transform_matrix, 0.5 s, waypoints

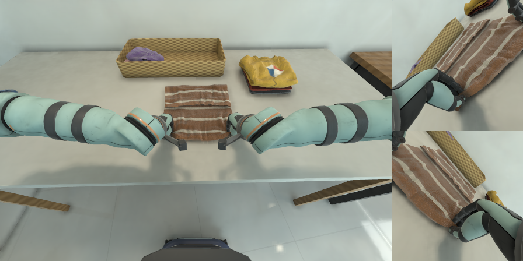R 523 -115 12, 8 0 -100, 100 5 8, 3, tips 14 34 103, 18 49 104, 3 50 104. L 520 88 13, 8 0 -100, -100 5 -8, 1, tips 13 -36 102, 18 -49 104, 3 -49 104. Base. Head 0 34. Camera 255 0 400, 58 0 -81, 0 -100 0
right matrix: -0.054 0.995 0.081 0.523 0.999 0.054 0.004 -0.115 0.000 0.081 -0.997 0.012; gripper: 0.003; thumb: 0.014 0.034 0.103; index: 0.018 0.049 0.104; middle: 0.003 0.050 0.104
left matrix: -0.047 -0.996 0.079 0.520 -0.999 0.047 -0.002 0.088 -0.002 -0.079 -0.997 0.013; gripper: 0.001; thumb: 0.013 -0.036 0.102; index: 0.018 -0.049 0.104; middle: 0.003 -0.049 0.104
base: 0.000 0.000 0.000
head: -0.001 0.600

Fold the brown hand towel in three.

right matrix: -0.054 0.996 0.074 0.525 0.999 0.053 0.004 -0.116 0.000 0.074 -0.997 0.020; gripper: 0.000; thumb: 0.014 0.043 0.099; index: 0.017 0.042 0.101; middle: 0.003 0.048 0.103
left matrix: -0.048 -0.996 0.075 0.524 -0.999 0.048 -0.001 0.089 -0.003 -0.075 -0.997 0.022; gripper: 0.000; thumb: 0.014 -0.044 0.099; index: 0.018 -0.042 0.102; middle: 0.003 -0.047 0.103
head: -0.001 0.601
